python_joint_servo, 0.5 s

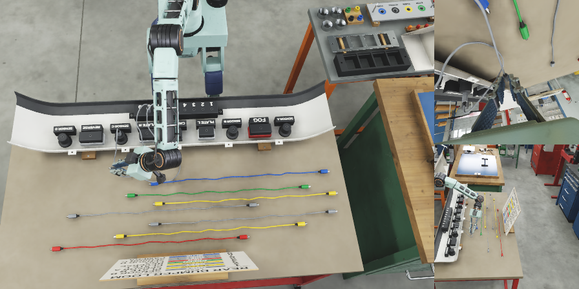R joints 11 61 9 63 -53 76 -57, 610 -264 70, -20 -66 -72, 96 -29 0, 14. Torso joints 386. Base. Camera 1132 -18 1397, -41 8 -91, 8 100 5
arm.servo_j([0.201, 1.061, 0.150, 1.096, -0.919, 1.321, -0.990])
arm.gripper.move(0.014)
torso.move(0.386)
base.move(0.000, 0.000, 0.000)

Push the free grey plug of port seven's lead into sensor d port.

arm.servo_j([0.444, 0.858, 0.274, 1.016, -0.627, 1.423, -1.210])
arm.gripper.move(0.000)
